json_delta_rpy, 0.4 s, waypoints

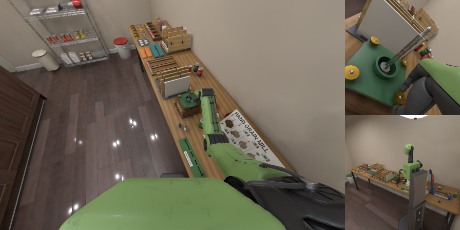R 659 -191 130, 3 -17 -98, 99 16 0, 18, tips 15 24 124, 15 70 125, 7 45 72, -10 40 66. Base. Head 0 58. Camera 119 0 803, 53 0 -85, 0 -100 0

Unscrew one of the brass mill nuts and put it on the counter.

{"arm": {"position": {"x": 0.1, "y": -0.4, "z": 0.2}, "rotation": {"roll": 9.5, "pitch": 1.6, "yaw": -14.5}, "thumb": {"thumb_x": 0.8, "thumb_y": 0.5, "thumb_z": 0.1}, "index": {"index_x": -0.1, "index_y": 0.4, "index_z": 0.0}, "middle": {"middle_x": 0.0, "middle_y": -1.1, "middle_z": 1.6}, "ring": {"ring_x": 0.0, "ring_y": 0.0, "ring_z": 0.1}}, "base": {"forward": -0.1, "left": 0.0, "turn_left": 0.0}}
